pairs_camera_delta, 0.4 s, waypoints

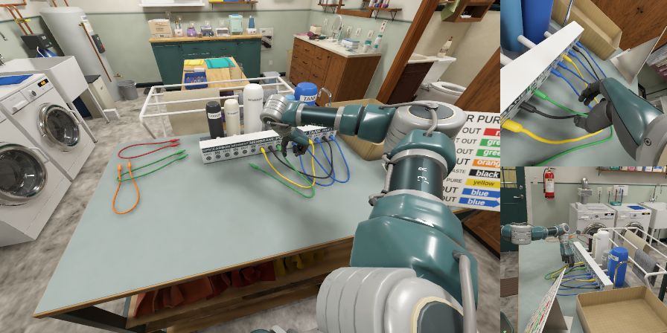R 155 -52 701, -6 68 73, 96 -17 23, 30, tips 15 24 124, 24 70 125, 6 70 125, -10 40 66, -22 39 60. Base. Head -36 43. Camera 1381, 0 -73 -68

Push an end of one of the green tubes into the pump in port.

position x=-10 y=-18 z=+24 rotation rx=+2.2 ry=+7.2 rz=+5.8 grip=-7 thumb thumb_x=+0 thumb_y=+2 thumb_z=+0 index index_x=+0 index_y=-1 index_z=+0 middle middle_x=+0 middle_y=-2 middle_z=+0 ring ring_x=+0 ring_y=+1 ring_z=+0 little little_x=+1 little_y=+0 little_z=+0 | base forward=+0 left=+0 turn_left=+0.0 | head pan=+0.1 tilt=+0.0
